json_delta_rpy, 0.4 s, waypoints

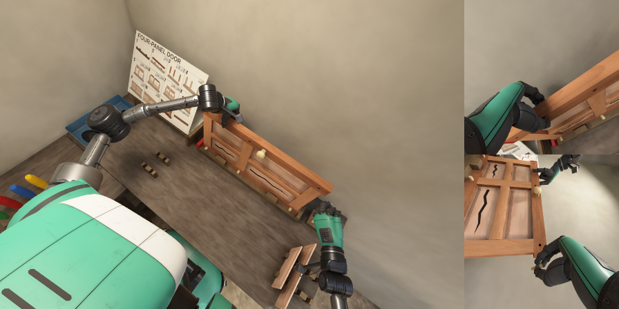R 516 -337 314, 89 -12 -44, 32 85 42, 4, tips 16 36 124, 24 54 125, 6 56 125, -10 42 56, -22 41 51. L 581 131 330, 1 0 -100, -100 1 -1, 26, tips 12 -24 127, 23 -65 124, 6 -65 123, -10 -40 61, -21 -40 55. Base. Camera 139 -117 964, 45 21 -87, 59 -80 12

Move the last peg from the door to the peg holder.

{"right": {"position": {"x": 12.5, "y": -28.5, "z": -14.5}, "rotation": {"roll": 3.9, "pitch": 11.9, "yaw": -4.3}, "grip": 0.00, "thumb": {"thumb_x": 0.0, "thumb_y": 9.0, "thumb_z": -3.0}, "index": {"index_x": -1.0, "index_y": -3.8, "index_z": -1.3}, "middle": {"middle_x": -0.7, "middle_y": -5.9, "middle_z": -2.9}, "ring": {"ring_x": -0.2, "ring_y": 0.1, "ring_z": -0.1}, "little": {"little_x": 0.7, "little_y": -0.8, "little_z": 0.5}}, "left": {"position": {"x": -0.1, "y": -0.2, "z": 0.5}, "rotation": {"roll": 0.2, "pitch": 0.6, "yaw": 0.5}, "grip": 0.11, "thumb": {"thumb_x": -0.1, "thumb_y": -8.8, "thumb_z": -1.2}, "index": {"index_x": -0.3, "index_y": 4.4, "index_z": -1.2}, "middle": {"middle_x": -0.6, "middle_y": 4.2, "middle_z": -1.3}, "ring": {"ring_x": -0.2, "ring_y": -0.1, "ring_z": 0.3}, "little": {"little_x": 0.5, "little_y": -0.1, "little_z": 0.0}}, "base": {"forward": 0.0, "left": -0.8, "turn_left": 0.0}}
